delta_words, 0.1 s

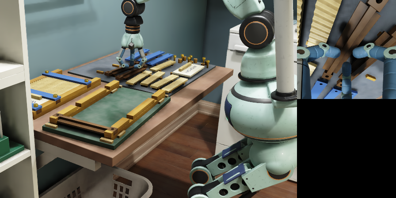R -50 506 1587, 0 100 0, -86 0 51, 26, tips 0 -21 132, 18 11 132, -18 11 133. Base. Camera 550, 2 38 93, 100 -4 0

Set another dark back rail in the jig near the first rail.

R near 1 tipaway 0t500500500i500500500m500500500 B500500500
